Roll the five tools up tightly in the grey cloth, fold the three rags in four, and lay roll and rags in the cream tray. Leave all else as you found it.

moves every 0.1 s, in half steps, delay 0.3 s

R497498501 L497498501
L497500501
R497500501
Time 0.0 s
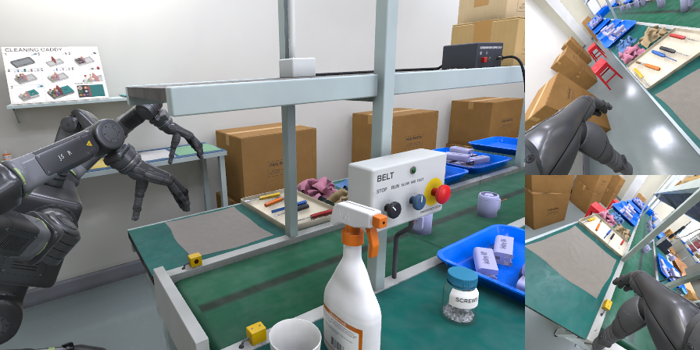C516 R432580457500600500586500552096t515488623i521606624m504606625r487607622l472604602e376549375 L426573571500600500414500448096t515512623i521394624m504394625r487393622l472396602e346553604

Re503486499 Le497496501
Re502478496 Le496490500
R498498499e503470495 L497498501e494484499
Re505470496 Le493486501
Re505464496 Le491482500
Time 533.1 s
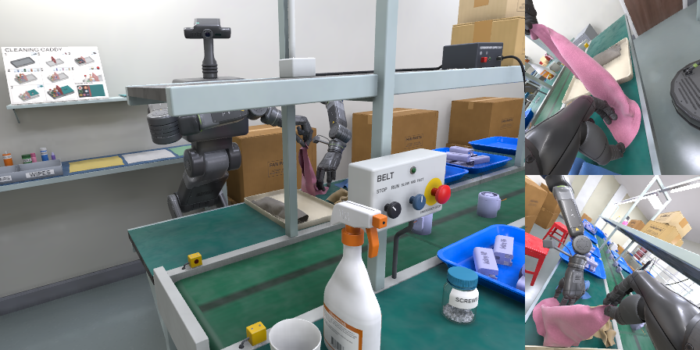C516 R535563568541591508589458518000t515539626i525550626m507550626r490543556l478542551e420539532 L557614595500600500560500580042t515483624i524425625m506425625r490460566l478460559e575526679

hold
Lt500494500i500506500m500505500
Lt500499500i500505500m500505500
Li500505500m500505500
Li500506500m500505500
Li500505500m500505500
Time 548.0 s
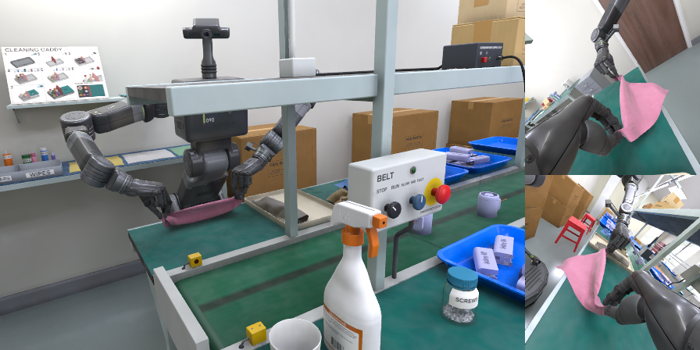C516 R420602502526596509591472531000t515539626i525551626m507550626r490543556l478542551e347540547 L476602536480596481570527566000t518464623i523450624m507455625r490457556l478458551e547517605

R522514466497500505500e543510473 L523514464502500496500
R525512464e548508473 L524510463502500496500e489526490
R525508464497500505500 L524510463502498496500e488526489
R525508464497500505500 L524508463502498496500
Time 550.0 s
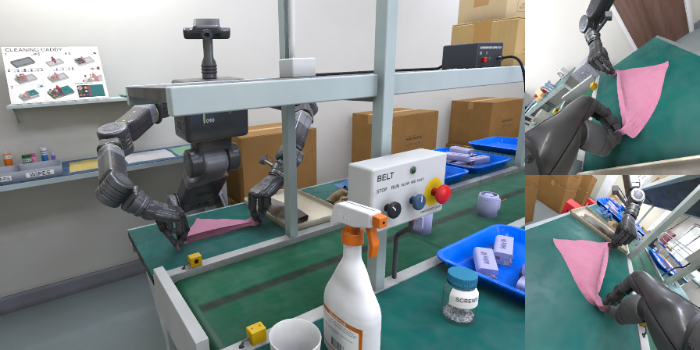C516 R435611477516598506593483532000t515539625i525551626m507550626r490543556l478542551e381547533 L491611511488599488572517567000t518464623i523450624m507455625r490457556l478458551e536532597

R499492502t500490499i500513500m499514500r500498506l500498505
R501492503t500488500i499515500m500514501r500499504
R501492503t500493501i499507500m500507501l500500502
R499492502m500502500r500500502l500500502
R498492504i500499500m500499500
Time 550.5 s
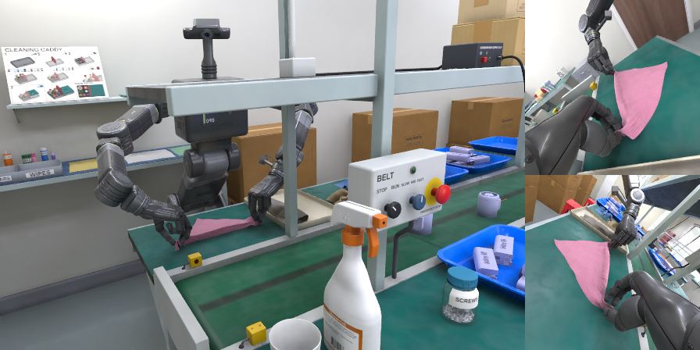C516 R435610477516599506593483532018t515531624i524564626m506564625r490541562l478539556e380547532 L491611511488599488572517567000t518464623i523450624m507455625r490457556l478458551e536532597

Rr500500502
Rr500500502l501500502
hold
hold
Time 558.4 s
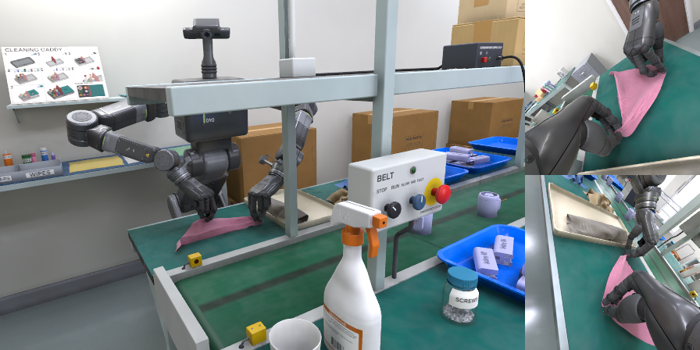C516 R446614526501600499596499471000t515540626i526551626m506559626r490541566l479539560e350538544 L491610511488599488572517567000t518464623i523450625m507455625r490457556l478458551e536532597

Ri495489495r500500497l501500497
Ri496488495r500500497l501501498
Rl501501498
Rr500500497l500500498
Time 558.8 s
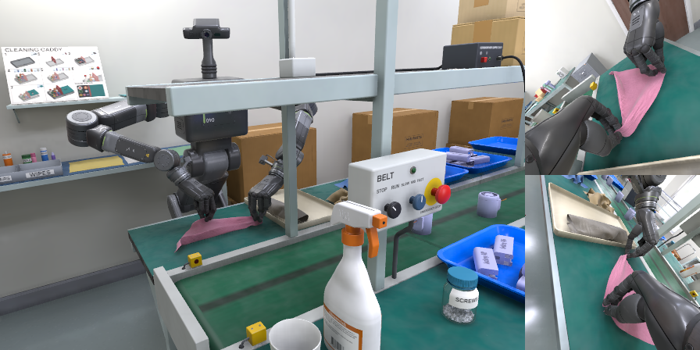C516 R446614526501600500596499471000t514540626i524551626m506556626r490541563l479539557e350538544 L491610511488599488572517567000t518464623i523450624m507455625r490457556l478458551e536532597

Rl500500498
Rr500501497l500500498
Rl500501498
Rr499501498
Rr499501498l500501499
Rl500501499
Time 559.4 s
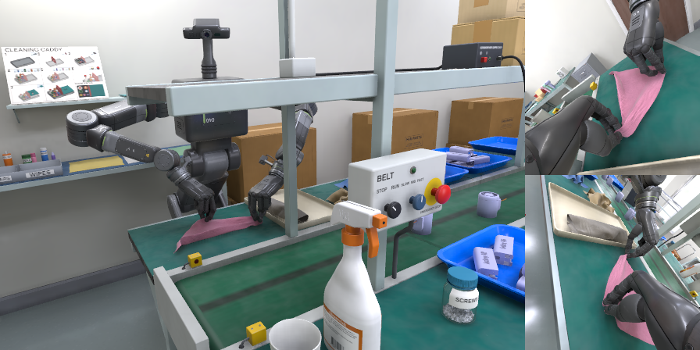C516 R446614526501600500596499471000t514541626i524551626m506556626r491541558l479541552e350538544 L491611511488599488572517567000t518464623i523450624m507455625r490457556l478458551e536532597

Rr500501499
Rr500501499
hold
hold
R499502502
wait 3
R497496501500498500500
R495488497
R494476495499496497500
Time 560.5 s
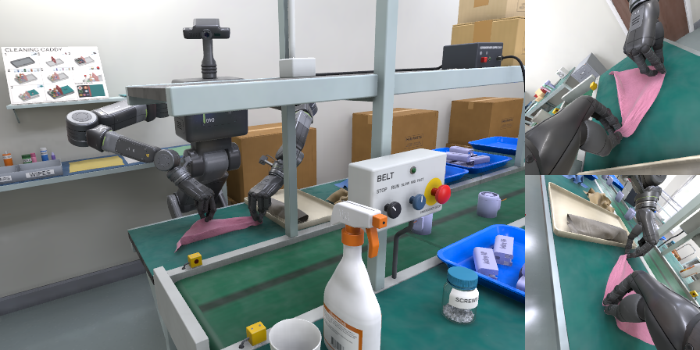C516 R446614526501600500596499471000t514541626i524551626m506556626r490543556l478542551e350538544 L491611511488599488572517567000t518464623i523450624m507455625r490457556l478458551e536532597

R493466492499494497500
R493464492499494497500
R494464490499494497500
R494464490499494497500
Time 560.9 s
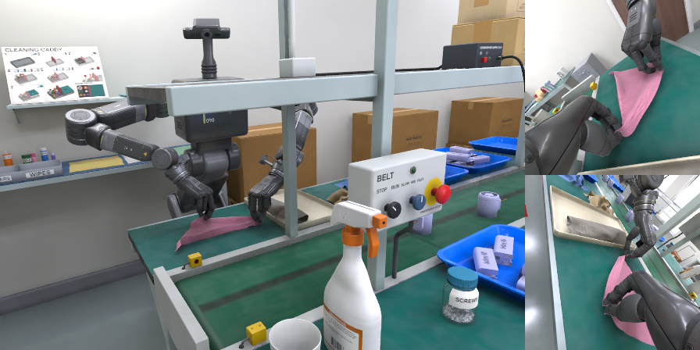C516 R445610524502600500596498473000t514541626i524551626m506556626r490543556l478542551e349536545 L491611511488599488572517567000t518464623i523450624m507455625r490457556l478458551e536532597

R494462490498494495500
R493462492498494495500
R493464492499494497500
R494470495499496497500
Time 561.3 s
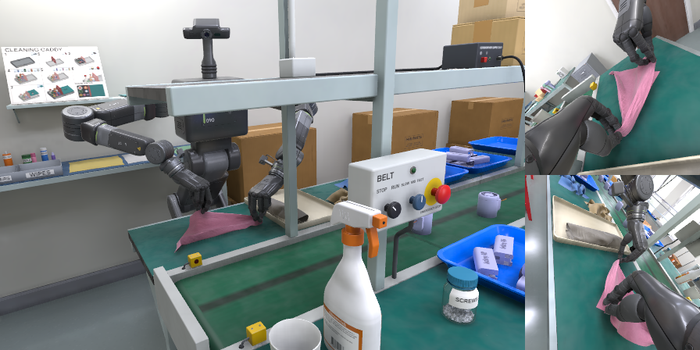C516 R444603522505600499597495478000t514541626i524551626m506556626r490543556l478542551e346533546 L491611511488599488572517567000t518464623i523449625m507455625r490457556l478458551e536532597

R497478496
R498488499500498500500
hold
hold
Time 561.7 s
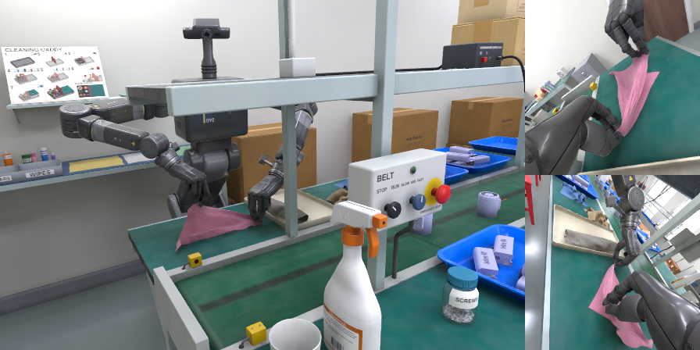C516 R443598520507600498598492481000t513542625i524551626m506557626r490543556l478542551e344532548 L490610511488599488572517567000t518464623i524449625m507455625r490457556l478458551e536532597

hold
R495488502499498497500 L499488506499498502500
R491478500500496496500 L494476512497494501500
R488466496499494493500 L486460518497490501500
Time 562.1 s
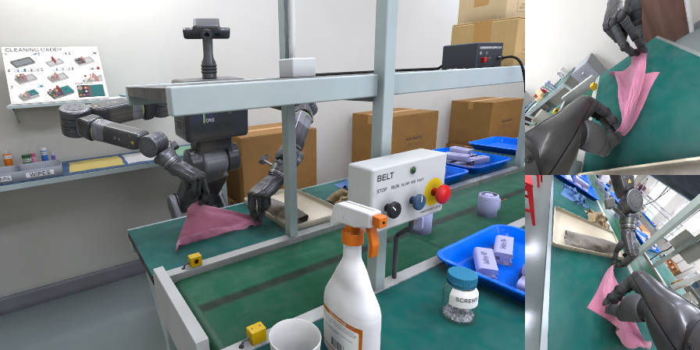C516 R443597520507600499598493481000t513542625i524551626m506557626r490543556l478542551e344532548 L490610511488599488572517567000t518464623i524449625m507455625r490457556l478458551e536532597

R487460495498490490500 L481452524497488501500
R485454495498490490500 L479446528496486503500
R485454495498488490500 L476446530496486503500
R485454495498488490500 L476446530497486505500
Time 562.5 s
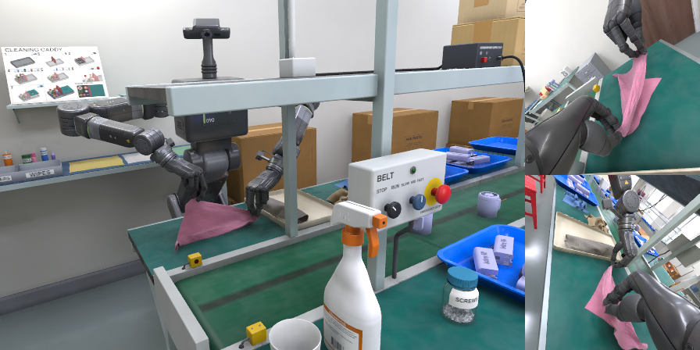C516 R441592519512599499598488486000t513542625i524551626m506557626r490543556l478542551e341530550 L488604514488598486568519571000t518464623i524449625m507455625r490457556l478458551e538523598

R485456495499488488500 L475446528498486504500
R485456495499490488500 L477448527496486503500
R483456498499490488500 L477448528496486503500
R481456502500490491500 L476448530496486503500
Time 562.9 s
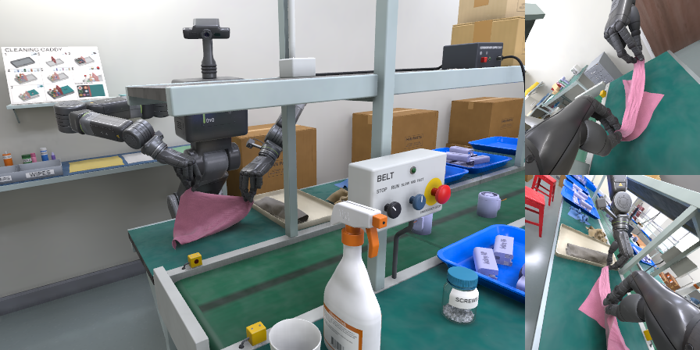C516 R438583517519598499598480494000t513542625i524550626m506557626r490543556l478542551e338529554 L483594519487598482559522577000t518463623i523449625m507455625r490457556l478458551e538508600

R481456506501488494500 L475448532496486503500
R482458509500488496500 L475450532496486503500
R481460511500488496500 L476450533495486502500
R480460512501488494500 L474450534495486502500e473446518
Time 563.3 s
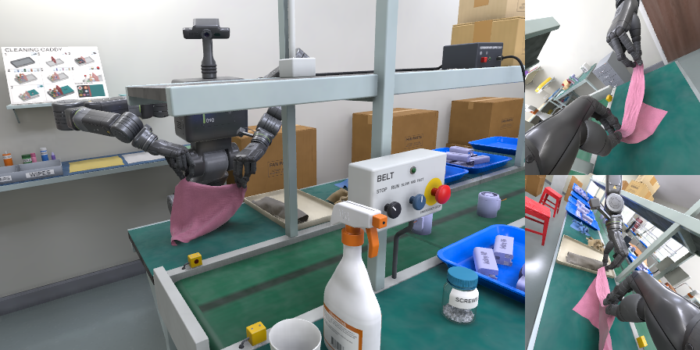C516 R435574517526597501597474501000t513541625i524550626m506557626r490543556l478542551e335527557 L478583524487597478551525582000t518463623i523449625m507455625r490457556l478458551e532493602

R480460512501488494500 L474450534494486504500
R480460512500488496500 L475452532495486504500
R483460511500488496500 L475452532496486503500e476456521
R480460512501490494500 L474454534495486502500e477460522
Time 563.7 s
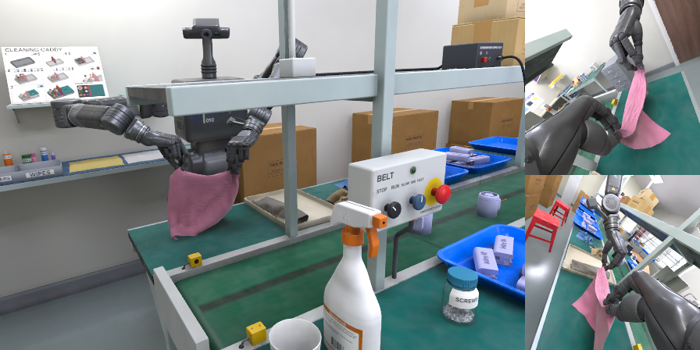C516 R430567519530595503595470509000t513541625i524550626m506557626r490543556l478542551e333526559 L473574530488596473542529586000t518463623i523449625m507455625r490457556l478458551e527481606

R479464514501490494500 L473456536495486502500e482464522
R479470519500490496500 L473462540495488502500e484472519
R477474522500490496500 L471468544496490503500e490478515
R477482527501492498500 L469476547497492501500e493486510
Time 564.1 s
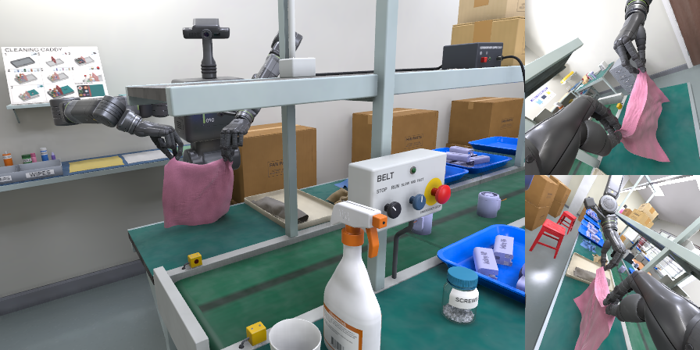C516 R426559521533594506593466516000t513541625i524550626m506557626r490543556l478542551e331525562 L467565536489594469533533589000t518463623i523449625m507455625r490457556l478458551e523473610

R477484528501492498500 L467480551497492501500e495492504
R476488530501492498500 L466484553497494501500e497498501
R477488528502492496500 L468484549497494501500e496500498
R481490524501494498500 L475488541497494501500e496502495
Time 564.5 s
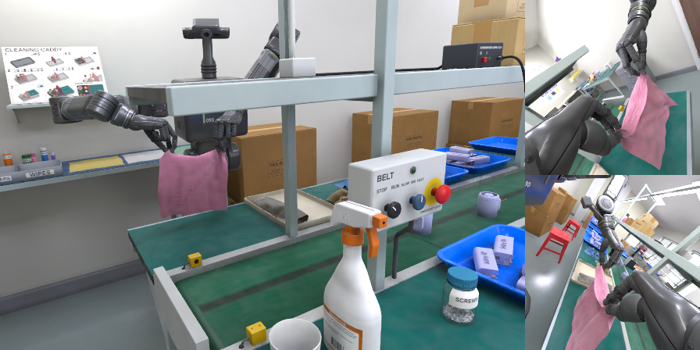C516 R422555526535593508591464522000t512541625i524550626m506557626r490543556l478542551e328524566 L461560545491593466526535590000t518463623i523449625m507455625r490457556l478458551e522470613

R486492518501496498500 L482490531e496502495
R495496511 L491494518e497502496
hold
R502498501
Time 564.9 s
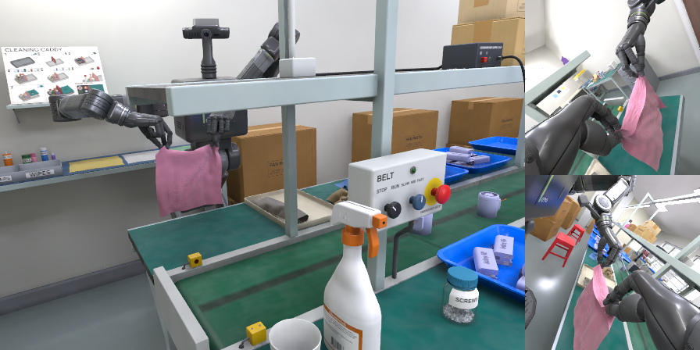C516 R417554531536593510589463525000t512541625i524550626m506557626r490543556l478542551e326523571 L455557553492593464523537590000t518463623i523449625m507455625r490457556l478458551e522470613

hold
L502500501500498500500
hold
L502498501
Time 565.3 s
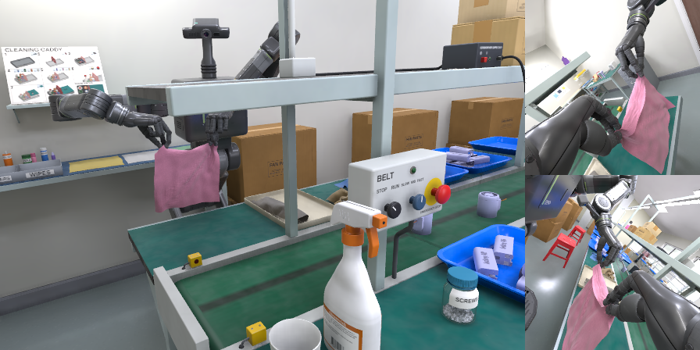C516 R417553531536593510589462525000t512542625i524550626m506557626r490543556l478542551e325523571 L455557554491593464523537590000t518463623i523449625m507455625r490457556l478458551e522470613

hold
hold
hold
R503498499
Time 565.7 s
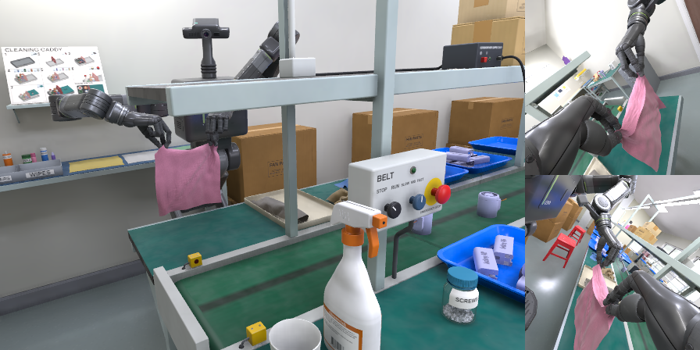C516 R417553531536593510589462525000t512542625i524550626m506557626r490543556l478542551e325523571 L455557554492593464522537590000t518463623i523449625m507455625r490457556l478458551e521470613

hold
hold
hold
hold
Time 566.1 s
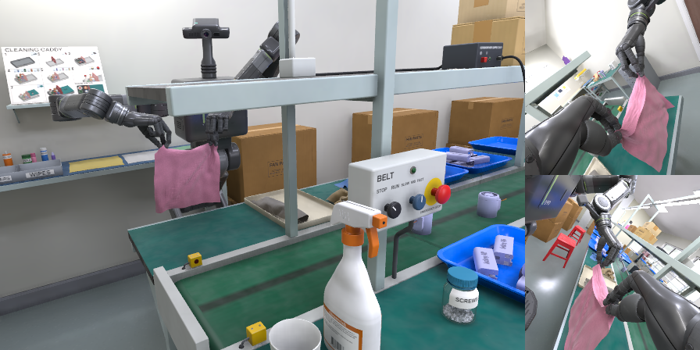C516 R417553531536593510589462525000t512542625i524550626m506557626r490543556l478542551e326523571 L455557554492593464522537590000t518463623i523449625m507455625r490457556l478458551e521470613

hold
hold
hold
R498502508 L497502510499502502500
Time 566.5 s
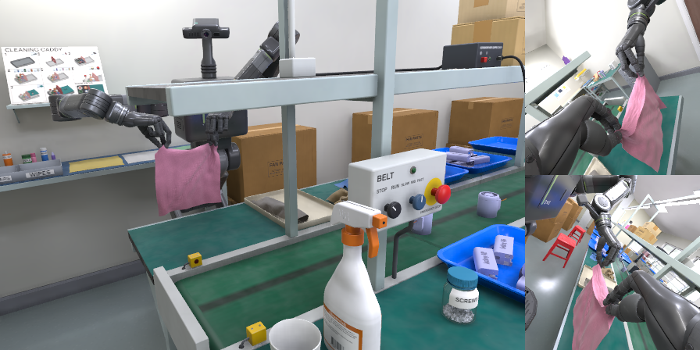C516 R417553531536593510589462525000t512542625i524550626m506557626r490543556l478542551e325523571 L455557554492593464522537590000t518463623i523449625m507455625r490457556l478458551e521470613

R492508516 L494508517499504502500e513520488
R485514526 L488514528500508500500e521532481
R481518533e485500533 L485518533500510500500
R482520531e485502535 L485522533500512500500
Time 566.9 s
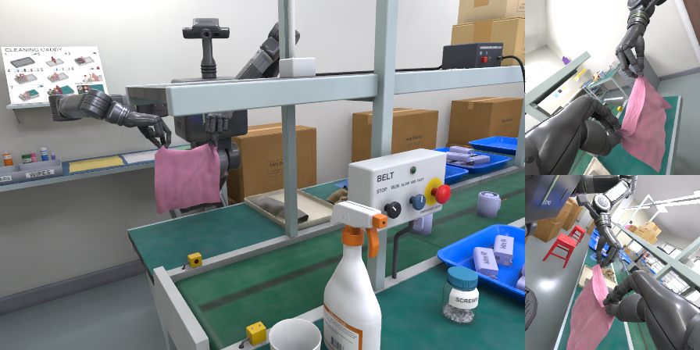C516 R416554532536593510589462525000t512542625i524550626m506557626r490543556l478542551e325522572 L454558555491593464523538590000t518463623i523449625m507455625r490457556l478458551e523471612

R485526526500498500500 L488528528500512500500
R490534515 L494534517500512500500e515544474
R497540505 L501540507500512500500e532564472
R505540494 L507542495502512501500e546574476
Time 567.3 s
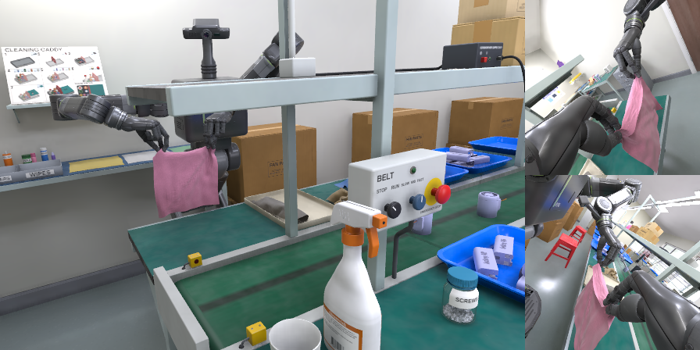C516 R412559538536593510589462525000t512542625i524550626m506557626r490543556l478542551e322523579 L451562561489593464530537588000t518463623i523449625m507455625r490457556l478458551e525477608

R512538486 L512540486502510501500e545574482
R516530477499500502500 L515530479500508500500e547564492
R518522473 L517522475500506500500e543554499
R521514468498500504500 L520516470502506501500e538544506
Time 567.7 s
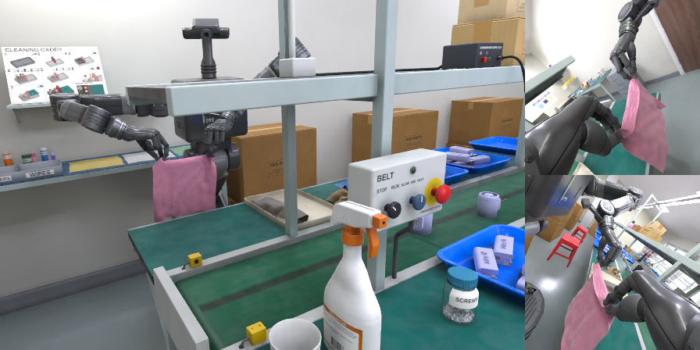C516 R413567537536593511589462526000t512542625i524550626m506557626r490543556l478542551e322522577 L451570561486593466537537585000t518463623i523449625m507455625r490457556l478458551e533490604

R523512464 L524514467503506499500e534538508
R524512461 L524512465503506499500
R523512460499502502500 L524512465501506498500
R523512460498502504500 L523512464501506498500
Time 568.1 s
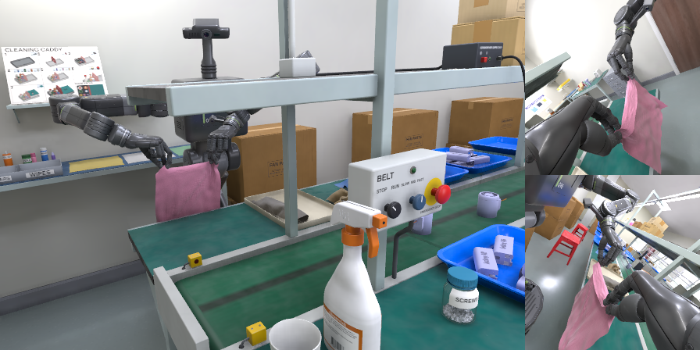C516 R416571531535593510589464526000t512542625i524550626m506557626r490543556l478542551e326524570 L455575555485593468541536584000t518463623i523449625m507455625r490457556l478458551e541500605

R524512463 L523512464502506501500
R524514463498500504500 L524514465502504501500
R524514463 L524514467503502499500
R523516464498500504500 L522514466
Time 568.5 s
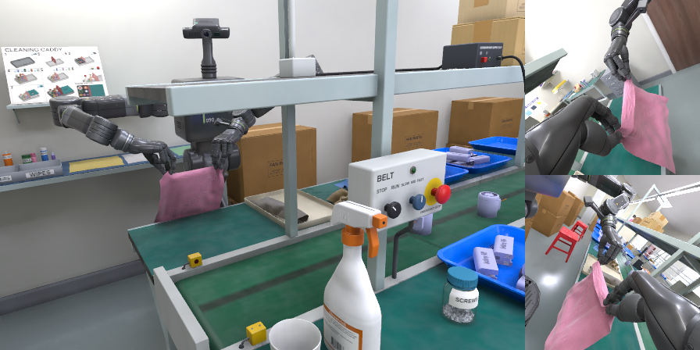C516 R421574523533594510590465526000t512542625i524550626m506557626r490543556l478542551e331526562 L459577548484594470545534583000t518463623i524449625m507455625r490457556l478458551e544503606

R523518464498500504500 L520514465503500499500
R524518465498500504500 L521516468504500497500e487496491
R524516465498500504500 L521516468e485496490
R522516466498500504500 L521514468501500498500
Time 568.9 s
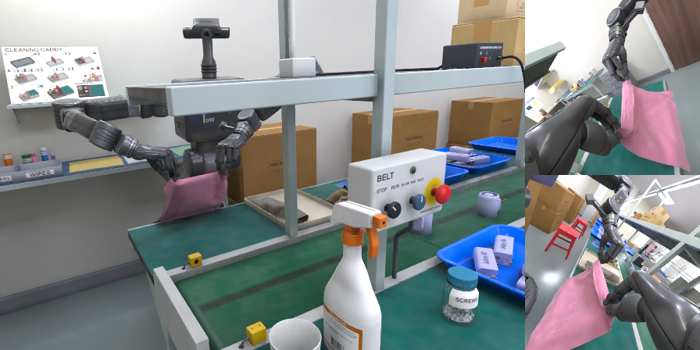C516 R425578515531595509591467526000t512542625i524550626m506557626r490543556l478542551e337528555 L464581540484595472545532583000t518463623i524449625m507455625r490457556l478458551e544504606

R522516466498500504500 L524514467503500499500
R524516467498500504500e532502472 L521514468504500497500
R524518465498502504500 L521516468
R523516464496502503500 L521516468503500499500
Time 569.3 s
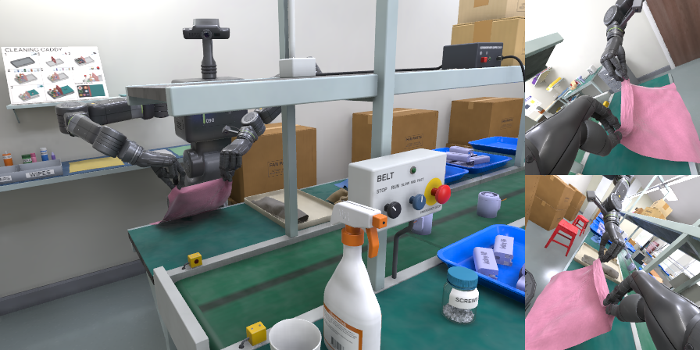C516 R430582507529595509592470527000t512542625i524550626m506557626r490543556l478542551e343530549 L468584533485595474546530583000t518463623i524449625m507455625r490457556l478458551e542504604

R522518466498500504500 L524516467503500499500
R523516464497500505500 L522514466504500497500
R523518464497500505500 L520514465
R523518464 L522514466504500497500
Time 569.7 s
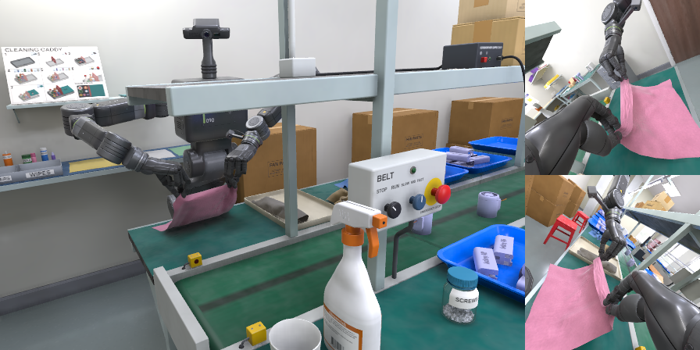C516 R435586500527596508592472526000t512542625i524550626m506557626r490543556l478542551e350531543 L472588526486596476546528584000t518463623i524449625m507455625r490457556l478458551e539505602

R524516467498500504500 L521516468504500497500
R524516467497500505500 L522516466
R524516465 L522516466504500497500
R524518465498500504500 L522514466
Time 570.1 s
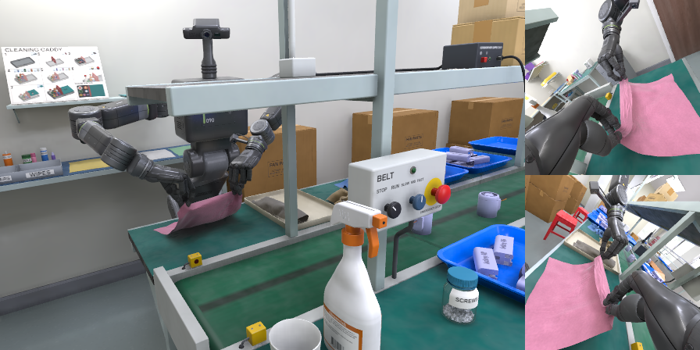C516 R439590492524597507593475527000t512542625i524550626m506557626r490543556l478542551e359534538 L476592519488597479547524585000t518463623i524449625m507455625r490457556l478458551e534505599

R522516466498500504500 L522514466504500497500
R516512472498500504500 L518514473
R514508482498500504500e536500487 L514508482
R508504493
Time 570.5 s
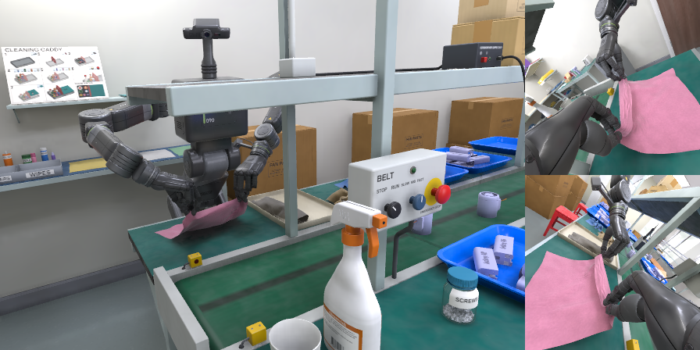C516 R444594485522597506594478527000t512542625i524550626m506557626r490543556l478542551e369536534 L481596512489598481547522585000t518463623i524449625m507455625r490457556l478458551e528506595

L503498499
R499496502 L501498503
hold
hold
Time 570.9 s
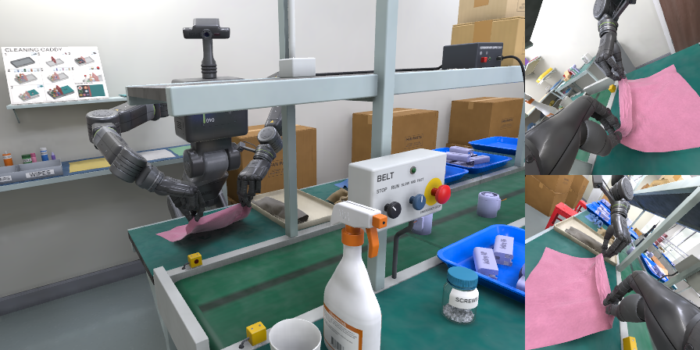C516 R446596482520598506594479527000t512542625i524550626m506557626r490543556l478542551e373536532 L483597509490598482547521586000t518463623i524449625m507455625r490457556l478458551e526507594

hold
hold
L500496504
hold
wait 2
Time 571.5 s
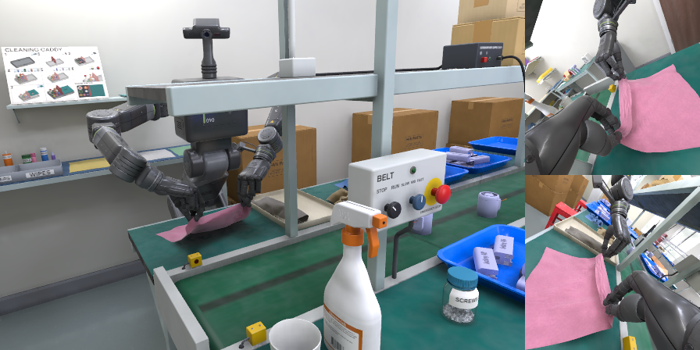C516 R445596482520598506594479527000t512542625i524550626m506557626r490543556l478542551e373536532 L483597509490598482547521586000t518463623i524449625m507455625r490457556l478458551e526508594

R495494509 L497498510501494498500
R494490517499498502500 L493498514501490498500
R490484524498496504500 L485496521503484499500
R489484530498494504500 L480496526504482497500
R487486534500494504500 L477498528504480497500e492492498
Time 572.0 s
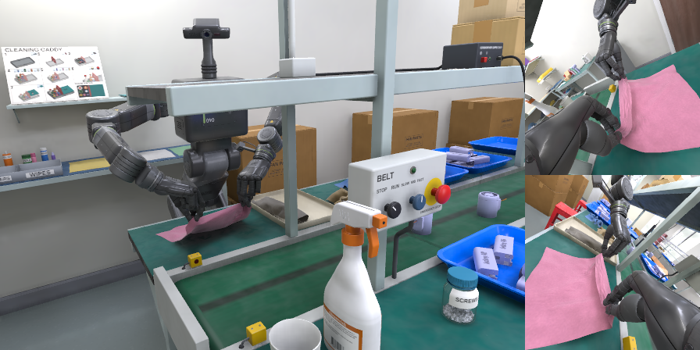C516 R445595483520598506594479527000t512542625i524550626m506557626r490543556l478542551e371536533 L482597510491598482545520587000t518463623i524449625m507455625r490457556l478458551e526506594

R485490535500492504500 L477500528504478497500e498500499
R483494534498492504500 L479504528504478500500e503508499
R482496531499492502500 L481502524503480499500e503510499
R480500530501492503500 L482504522503482499500e504518497
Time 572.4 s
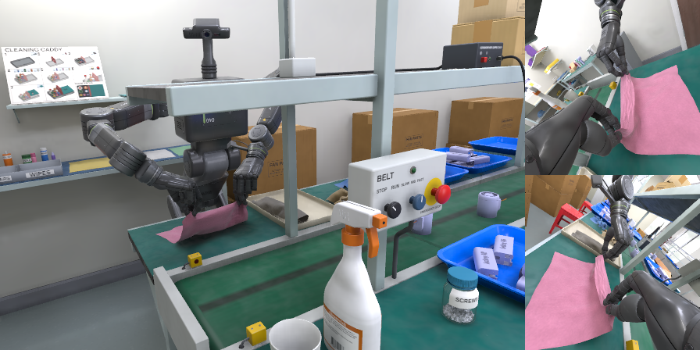C516 R442593488517598505593482531000t512542625i524550626m506557626r490543556l478542551e366534534 L478597514494598483534518592000t518463623i523449625m507455625r490457556l478458551e526505594

R480504530501492503500 L479504523503482499500
R480506530498492504500 L479506523503482499500
R478504529498492504500 L479504523502482501500e496520494
R478506529499492502500 L482506522502482501500e499530493
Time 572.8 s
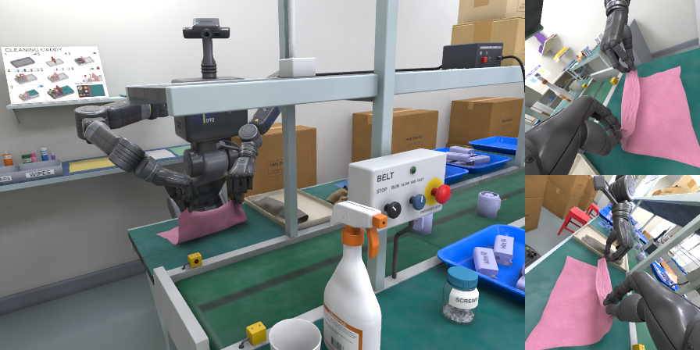C516 R438593494515599506592484536000t512542625i524550626m506557626r490543556l478542551e361533537 L474598519497599485521515597000t518463623i524449625m507455625r490457556l478458551e527508594

R479510528499494502500 L485508521503482499500e496526494
R482512527499494502500 L483506520503484499500e492522494
R480516526 L483508520503486499500e492524494
R480518526501496503500 L486510520502486501500e495532493
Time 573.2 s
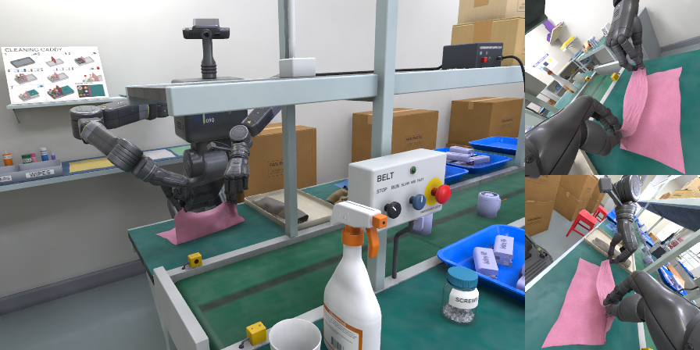C516 R434595499513599506590486542000t512542625i524550626m506557626r490543556l478542551e357533539 L470600523499599486509514599000t518463623i524449625m507455625r490457556l478458551e526512593

R481520524499496502500 L486512518500486500500e493534492
R482520522499496502500 L486512520500486500500e490530493
R484520523499496502500 L484510519502486501500e488528494
R482520522499496502500 L484512519503488499500e488530494
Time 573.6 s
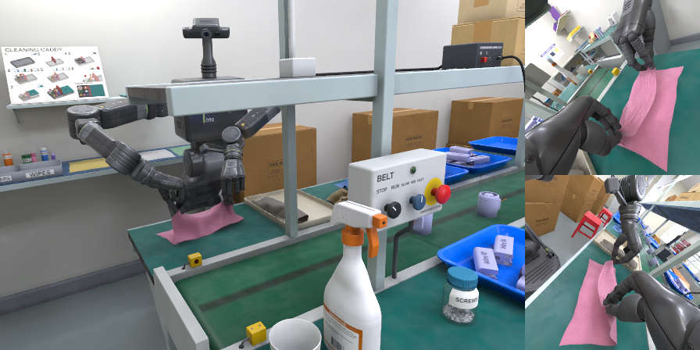C516 R429599504511599506589487544000t512542625i524550626m506557626r490543556l478542551e353533541 L467602526500599488498512599000t518463623i524449625m507456625r490457556l478458551e526517592

R481520524499496502500 L485512517503488499500e489534495
R486516520499496502500 L488510514502490501500e491532495
R490510515 L492506512502492501500e494526499
R495506509499498502500 L498502508500496500500
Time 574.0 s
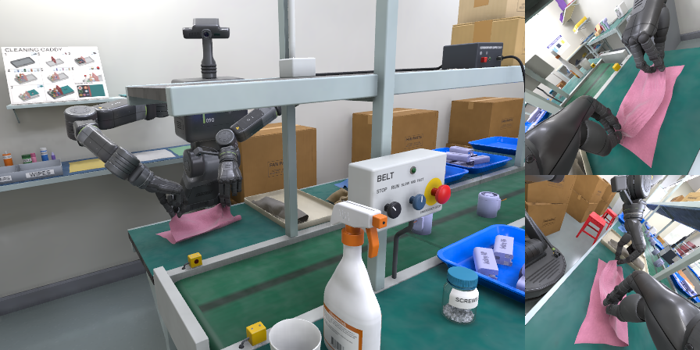C516 R426603508510599506588488547000t512542625i524550626m506557626r490543556l478542551e350534543 L464605530502599489489511599000t518463623i524449625m507456625r490457556l478458551e524523591

hold
L501498503
hold
hold
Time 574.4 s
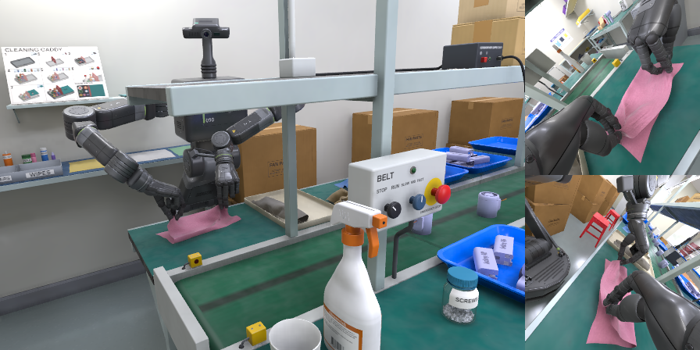C516 R424606510509599505587489548000t512542625i524550626m506557626r490543556l478542551e350534544 L462606531502599490485510598000t518463623i524449625m507456624r490457556l478458551e523527591

hold
R502500501 L502500501500498500500e498512499
R502504501499498502500 L503504499e500522500
R503510499 L504510497502496501500e502528501
R505512498498496504500 L505514496504496502500e499528502
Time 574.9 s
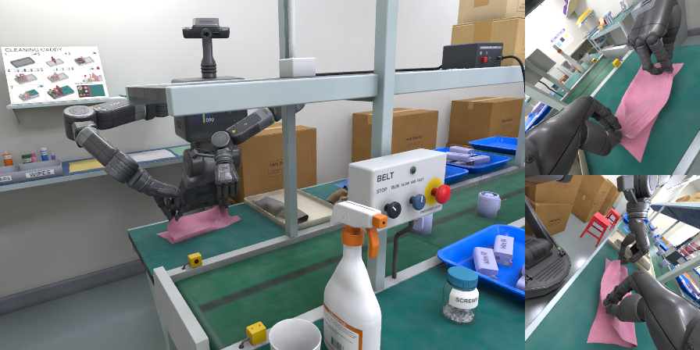C516 R424606510509599505587489548000t512542625i524550626m506557626r490543556l478542551e350534544 L462606531502599490484510598000t518463623i524449625m507456624r490457556l478458551e523527591

R506516496498496504500 L506514496504494500500e499530502
R506516496496496503500 L505514498504494500500e498530504
R505516498496496503500 L505516498e496530503
R505514498496496503500 L505514496502496501500e496528503
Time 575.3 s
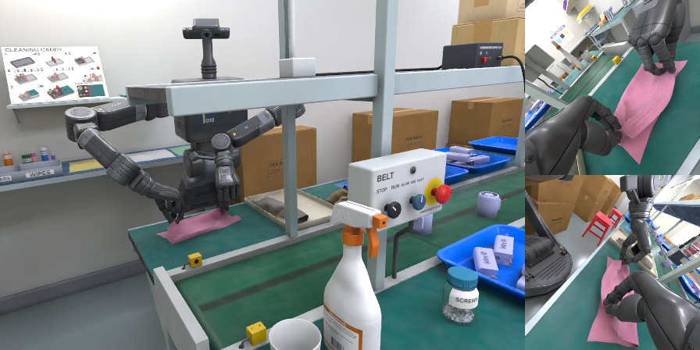C516 R425609509507600505586491551000t512542625i524550626m506557626r490543556l478542551e352535542 L463609530502600492481508598000t518463623i524449625m507456624r490457556l478458551e524533591

R504514500498498504500 L504512497502496501500e498528504
R503510499 L504508497502496501500e498524504
R502502501499500502500 Le498514504
hold
